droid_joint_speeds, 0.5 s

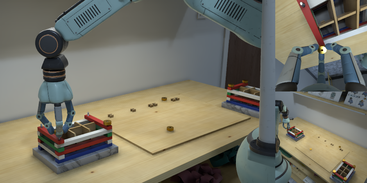R joints -44 50 72 -4 55 -171, 441 433 122, -1 0 -100, -79 -61 1, 21, tips 0 -16 146, 17 12 146, -15 10 145. Torso joints 308. Base. Camera -402 884 514, 71 -64 -28, -66 -75 1

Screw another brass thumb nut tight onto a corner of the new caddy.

[-0.01, 0.02, 0.01, -0.03, -0.03, 0.01, 0.96, 0.000, 0.000, 0.000, 0.000, 0.000, 0.000, 0.001, 0.003, 0.002, 0.000, 0.000, 0.000, 0.000]
